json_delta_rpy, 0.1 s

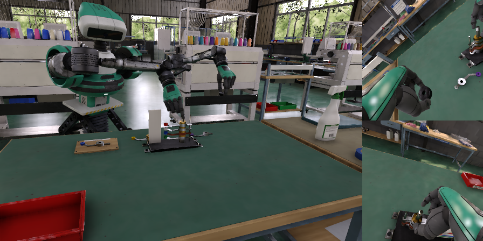R 609 -18 143, 27 22 -94, 61 -79 -1, 27, tips 15 18 125, 15 76 126, 6 43 74, -9 41 66, -21 39 59. L 666 259 204, 0 0 -100, -81 59 0, 15, tips 15 -26 124, 15 -67 125, 7 -45 63, -10 -43 56, -22 -42 51. Base. Camera 1130 -817 428, -52 79 -31, 83 56 3

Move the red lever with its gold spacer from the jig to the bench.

{"right": {"position": {"x": 0.1, "y": -0.2, "z": -11.0}, "grip": 0.20}, "left": {"grip": 0.00}}
